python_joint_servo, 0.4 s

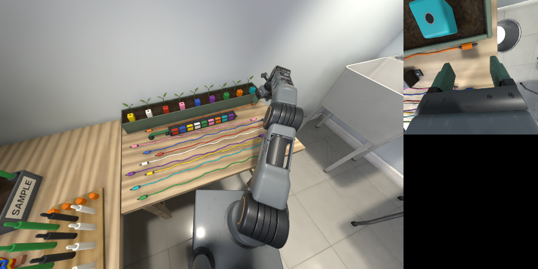R joints 19 59 41 10 69 -41, 696 -187 69, 23 9 -97, 33 -94 0, 72. Torso joints 343. Base. Head 1 53. Camera 15 168 603, 60 1 -80, 2 -100 0
arm.servo_j([0.331, 1.038, 0.710, 0.169, 1.202, -0.717])
arm.gripper.move(0.072)
torso.move(0.343)
base.move(0.000, 0.000, 0.000)
head.move(0.017, 0.924)

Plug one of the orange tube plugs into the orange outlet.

arm.servo_j([0.328, 1.079, 0.677, 0.180, 1.184, -0.741])
